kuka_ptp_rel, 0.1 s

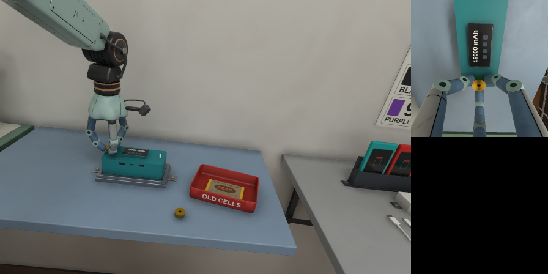R joints 15 31 79 3 60 -166, 538 -145 931, 0 0 -100, -86 51 0, 20, tips 0 -19 146, 15 9 146, -15 9 145. Torso joints 221. Camera -53 -348 1275, 90 -7 -44, -2 -99 12

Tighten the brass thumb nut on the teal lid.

PTP_REL {A1 -0.04, A2 0.00, A3 -0.04, A4 0.03, A5 0.01, A6 11.45}
GRIP(4.7)
